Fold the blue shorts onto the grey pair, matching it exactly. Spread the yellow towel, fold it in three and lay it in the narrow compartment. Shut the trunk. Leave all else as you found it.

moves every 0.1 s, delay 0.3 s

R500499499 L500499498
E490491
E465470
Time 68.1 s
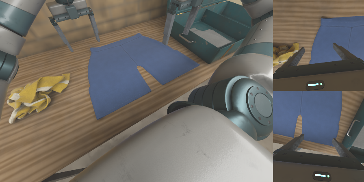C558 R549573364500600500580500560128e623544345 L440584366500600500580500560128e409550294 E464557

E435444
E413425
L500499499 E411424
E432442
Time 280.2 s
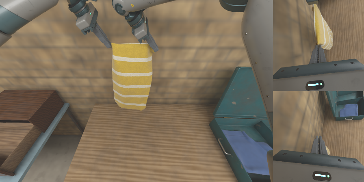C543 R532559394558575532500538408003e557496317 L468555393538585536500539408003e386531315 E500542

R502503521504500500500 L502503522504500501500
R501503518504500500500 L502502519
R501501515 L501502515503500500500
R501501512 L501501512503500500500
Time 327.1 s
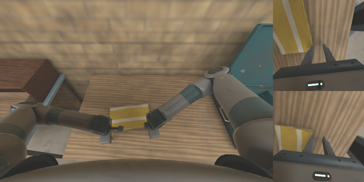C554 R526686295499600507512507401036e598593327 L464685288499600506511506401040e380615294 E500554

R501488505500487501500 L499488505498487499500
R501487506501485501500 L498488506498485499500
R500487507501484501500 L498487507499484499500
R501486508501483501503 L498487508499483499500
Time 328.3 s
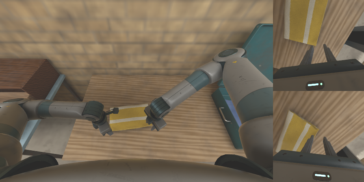C554 R526673301495600503557506418043e600572332 L462673294505600498556495417044e374608293 E500554

R501500515501477502500e508486499 L497500515499477498500
R501500515502478502500e511493497 L497500515499477498500
R501500516502478502500e510496496 L497500515499477498500
R500501516502478502505e511498496 L496501515499478498500
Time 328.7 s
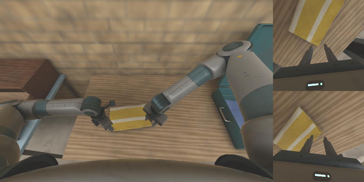C554 R526672306492600503576508436046e601566333 L461672299508600497575492435046e371607290 E500554

R500501517502478502500e509495497 L496501516499478499500
R500502516502478502500e508497497 L497502516498479498505
R501502517502479502497e510499496 L497502516499479498500
R501503516502480502500e507499497 L497503516499480498500
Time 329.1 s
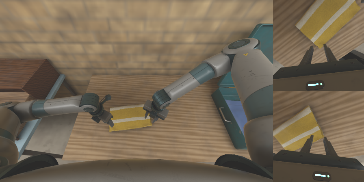C554 R526673311490599502589510455048e604565332 L460673303511599498588490455046e369607288 E500554

R500503516501481502500e504498498 L497503515499481499500
R500504515502482501500e504499499 L497504515499482499500
R500504515501483501500e506505497 L497504514499482498500
R501505514502484501500e504504498 L497505514499483498500
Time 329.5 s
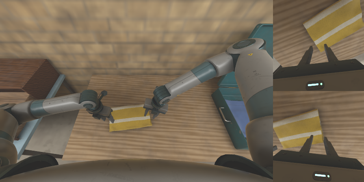C554 R526674318486599501597514481048e607564330 L458674310513599499597487480051e368608286 E500554

R501505513501485501505 L497505513499484499503
R500505511501486501500 L498505512500486499500
R500503508501490501500 L499503507500491499495
R500501504501495501497
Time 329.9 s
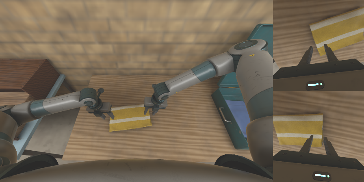C554 R526676322485599500599515499048e608565330 L457676314515599500599485499051e368608285 E500554

hold
L500499499
hold
hold
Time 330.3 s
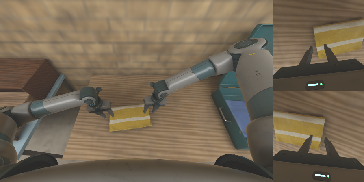C555 R526677325484599499598516512050e608564330 L457677317516599502598484511049e368609284 E500554

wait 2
R501502499 L502502499500500501500
R501504499500500499500 L502504499
R500508500 L503508499500499501500
R500510501500499499500 L503510499500499501500
R500513500499499499500 L504512499500499501500
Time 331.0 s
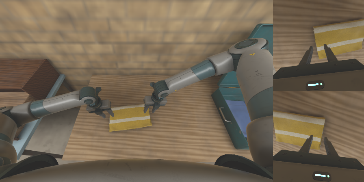C554 R526677326484599499598516512050e608564330 L457677317516599502598484511049e368610284 E500554

R500514500e497516499 L504513499500499502500
R500515500500499499500e500521497 L503514499
R500514500e502521496 L501515499500499501500
R501514499e500517497 L500514499
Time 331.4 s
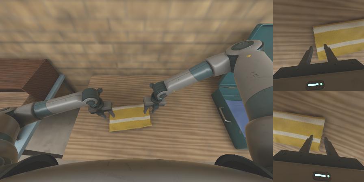C554 R526680326485599498598515513050e606566331 L457680317515599502598485512049e369611284 E500554

R500512499e499513498 L500513499
R500511499e498510499 L500510499
R500508499500500500500e498508499 L501508500
R501505499
